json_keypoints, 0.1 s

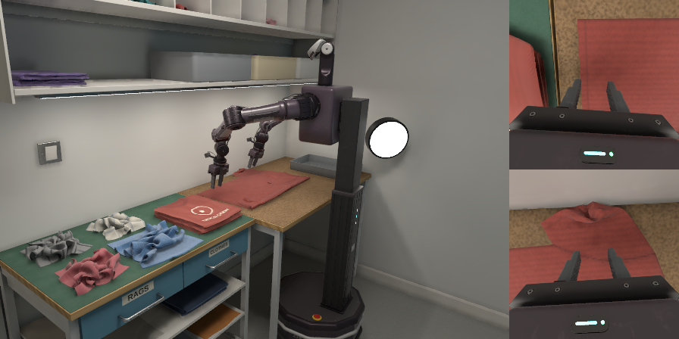R 604 -233 866, 35 -2 -94, -4 -100 1, 46. L 528 246 872, 16 -1 -99, -12 -99 -1, 43. Base. Camera -633 1777 1517, 50 -82 -28, -85 -52 3
{"right": {"points": [562.7, -231.1, 978.3, 605.3, -200.2, 865.5, 602.9, -266.3, 865.9]}, "left": {"points": [508.1, 247.2, 990.7, 524.0, 214.3, 872.1, 531.7, 277.2, 872.6]}, "base": [0.0, 0.0, 0.000]}

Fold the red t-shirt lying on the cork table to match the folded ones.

{"right": {"points": [565.2, -231.2, 977.5, 610.1, -201.2, 865.4, 607.1, -267.3, 866.0]}, "left": {"points": [518.0, 251.0, 992.1, 528.5, 218.5, 873.1, 543.6, 277.1, 873.8]}}
